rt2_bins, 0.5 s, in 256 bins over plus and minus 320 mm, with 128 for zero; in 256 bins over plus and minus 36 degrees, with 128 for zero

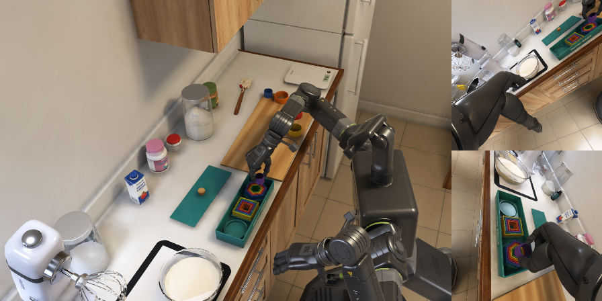R 436 -122 106, 0 0 -100, 81 59 -1, 17, tips 15 25 124, 15 68 125, 6 45 62, -10 43 56, -22 42 51. L 302 373 284, 0 0 -100, -94 34 0, 96, tips 15 12 123, 21 -106 124, 4 -106 125, -13 -107 122, -28 -104 102. Base. Camera 371 1023 1331, 11 -72 -69, -99 -10 -6

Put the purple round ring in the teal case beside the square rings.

0 149 176 127 127 129 105 251 128 128 128 128 128 128 128 128 128 128 128 128 128 128 128 128 128 128 128 128 128 0 128 128 128 128 128 128 128 128 128 128 128 128 128 128 128 128 128 128
